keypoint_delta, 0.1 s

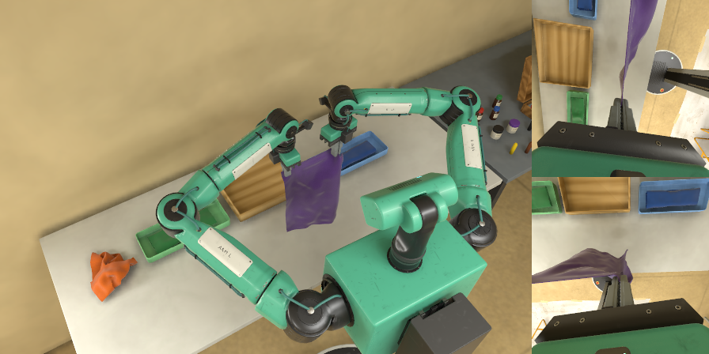R 195 1142 1056, 0 100 0, 79 0 62, 3. L 37 1141 976, 7 100 5, 46 1 -89, 2. Base. Camera 1566, -2 77 64, 100 2 0

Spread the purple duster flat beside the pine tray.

R501501501507500505500499499 L497500499498500504502500496 B500500500
